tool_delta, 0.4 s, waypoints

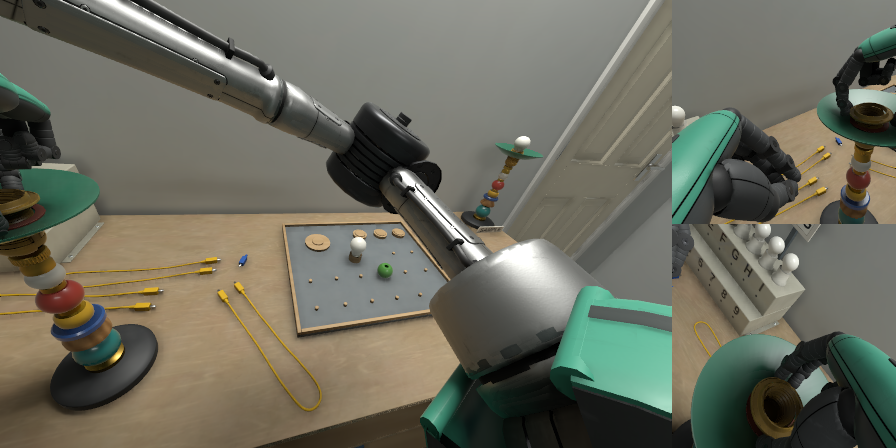R -306 159 203, -10 100 0, -67 -6 74, 52, tips 15 13 125, 23 80 126, 6 80 125, -10 41 61, -22 40 55. L -458 155 126, 59 79 19, -1 25 -97, 0, tips 14 -43 124, 21 -52 125, 4 -52 125, -12 -51 122, -28 -53 109. Base. Head -41 24. Camera 472, 8 55 83, 99 -15 0

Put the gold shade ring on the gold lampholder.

R501499503494493588483t500504500i500498500m500497500r500500500l501500500 L500500500t501497499i500502499m500500500r500499500l500500500 B500500500
